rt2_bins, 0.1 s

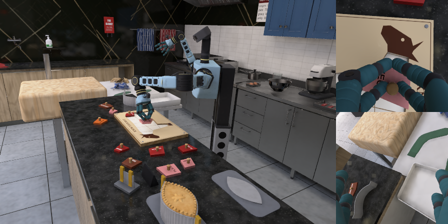R 397 -466 406, 80 -8 -60, -41 -80 -44, 112, tips 19 -66 131, 19 66 131, -19 66 131, -19 -66 131. L 412 411 107, -26 39 -88, 83 56 0, 0, tips 19 7 130, 19 -6 130, -19 -12 131, -19 14 131. Base. Camera 258 1689 612, 2 -94 -34, -100 -4 3

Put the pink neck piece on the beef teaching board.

0 128 128 128 128 128 128 0 128 128 128 128 128 128 128 128 128 128 128 128 127 131 121 128 128 130 255 128 128 128 128 128 128 128 128 128 128 128 128 128 128 128
